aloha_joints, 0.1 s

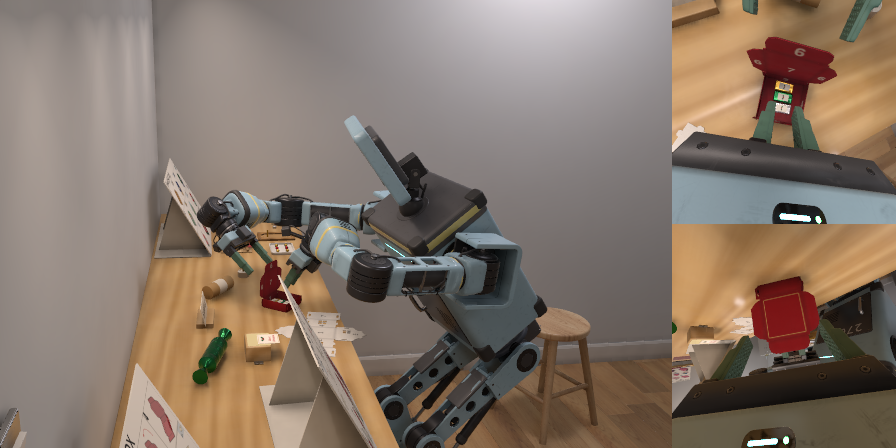R joints 125 33 -78 63 -44 106 90, 553 -162 110, -51 57 -64, -74 -68 -1, 94. L joints 131 13 -84 109 -105 75 50, 482 -87 77, 34 -38 -86, -75 -66 0, 24. Torso joints 269. Base. Camera 1066 1680 789, -36 -89 -28, -93 37 3
[2.293, 0.230, -1.459, 1.897, -1.831, 1.308, 0.868, 0.22, 2.188, 0.569, -1.364, 1.105, -0.773, 1.846, 1.569, 0.86, 0.269, 0.000, 0.000, 0.000]

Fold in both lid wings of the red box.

[2.293, 0.204, -1.461, 1.845, -1.804, 1.316, 0.838, 0.22, 2.181, 0.573, -1.364, 1.113, -0.771, 1.838, 1.573, 0.86, 0.269, 0.000, 0.000, 0.000]
